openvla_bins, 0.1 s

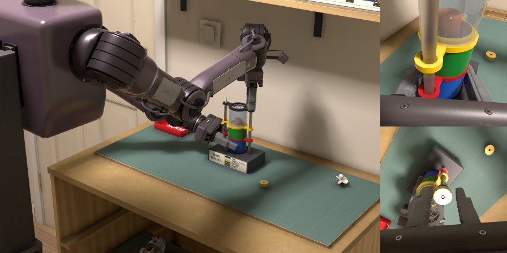R 179 -67 1871, -1 91 41, 4 41 -91, 34. L 143 48 1955, 89 43 -19, -36 37 -86, 54. Base. Camera 910, 0 -92 -40

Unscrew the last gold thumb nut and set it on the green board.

128 128 128 127 167 145 78 128 128 128 128 128 128 103 128 128 128
